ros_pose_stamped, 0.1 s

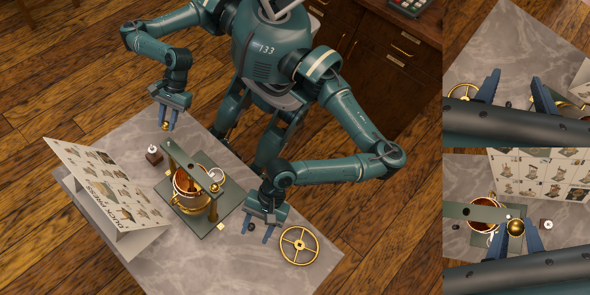R 475 -8 322, 46 17 -87, 33 -94 -1, 26. L 509 404 271, 47 18 -86, 36 -93 0, 50. Base. Camera 782 502 1178, -38 -34 -86, -72 70 4
right_pose: {position: {x: 0.4747, y: -0.0078, z: 0.3218}, orientation: {x: -0.954, y: -0.161, z: -0.249, w: 0.045}}
right_gripper: {position: 0.0256}
left_pose: {position: {x: 0.5090, y: 0.4036, z: 0.2707}, orientation: {x: -0.948, y: -0.177, z: -0.259, w: 0.048}}
left_gripper: {position: 0.0504}
base: {forward: 0.0000, left: 0.0000, turn_left: 0.000}

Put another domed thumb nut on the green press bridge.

right_pose: {position: {x: 0.4796, y: -0.0003, z: 0.3168}, orientation: {x: -0.954, y: -0.161, z: -0.249, w: 0.045}}
right_gripper: {position: 0.0207}
left_pose: {position: {x: 0.5089, y: 0.4035, z: 0.2708}, orientation: {x: -0.948, y: -0.177, z: -0.259, w: 0.048}}
base: {forward: -0.0001, left: 0.0000, turn_left: 0.000}
